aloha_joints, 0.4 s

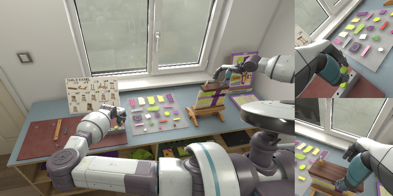R joints 140 53 -121 100 94 -38 46, 798 -203 370, -4 34 -94, 99 14 1, 76, tips 21 10 153, 30 106 155, 6 107 154. L joints 82 81 -76 100 82 -37 0, 675 511 123, 0 0 -100, -94 34 0, 18, tips 21 -38 153, 34 -76 155, 9 -77 154. Torso joints 477. Base. Camera -179 419 1112, 74 -8 -67, -9 -100 2
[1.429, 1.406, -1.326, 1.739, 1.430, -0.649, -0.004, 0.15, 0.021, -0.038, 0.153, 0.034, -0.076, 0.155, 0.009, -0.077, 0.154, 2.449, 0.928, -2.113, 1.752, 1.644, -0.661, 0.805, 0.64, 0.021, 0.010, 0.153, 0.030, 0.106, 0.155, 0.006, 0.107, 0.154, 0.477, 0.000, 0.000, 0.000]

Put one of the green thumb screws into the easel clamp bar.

[1.473, 1.392, -1.371, 1.905, 1.070, -0.611, 0.352, 0.03, 0.022, -0.050, 0.150, 0.032, -0.069, 0.153, 0.009, -0.072, 0.153, 2.416, 0.912, -2.131, 1.763, 1.589, -0.623, 0.856, 0.64, 0.021, 0.010, 0.153, 0.030, 0.106, 0.155, 0.006, 0.107, 0.154, 0.476, 0.000, 0.000, 0.000]
